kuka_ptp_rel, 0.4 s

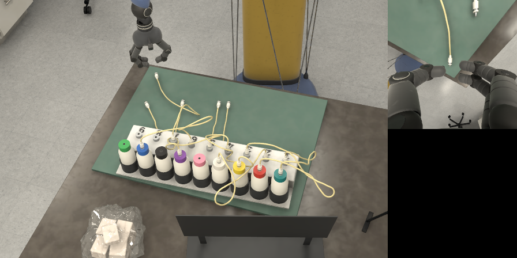R joints 115 70 -127 120 -74 0 -149, 596 -482 101, 2 0 -100, 28 -96 0, 26, tips 0 -25 158, 15 23 160, -15 24 160. Torso joints 785. Base. Camera 2119 -39 1548, -63 -13 -77, -10 99 -8

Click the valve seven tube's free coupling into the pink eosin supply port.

PTP_REL {A1 -1.08, A2 0.99, A3 -0.27, A4 1.07, A5 0.64, A6 -1.50, A7 0.08}
GRIP(25.9)
